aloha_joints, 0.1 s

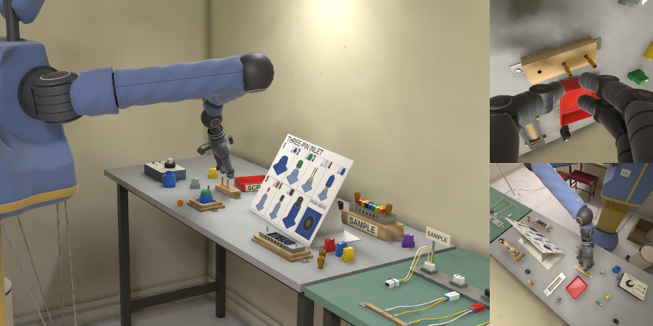R joints 100 36 -112 110 -51 -21 94, 844 -77 94, 47 21 -86, 33 86 39, 16, tips 0 -20 177, 15 18 178, -15 19 178. Torso joints 649. Camera -1012 -2245 859, 65 72 -25, 75 -66 1
[1.745, 0.622, -1.960, 1.916, -0.884, -0.370, 1.647, 0.10, 0.000, -0.020, 0.177, 0.015, 0.018, 0.178, -0.015, 0.019, 0.178, 0.649]

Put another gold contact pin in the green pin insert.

[1.735, 0.616, -1.961, 1.903, -0.876, -0.374, 1.638, 0.11, 0.000, -0.020, 0.177, 0.015, 0.018, 0.178, -0.015, 0.019, 0.178, 0.649]
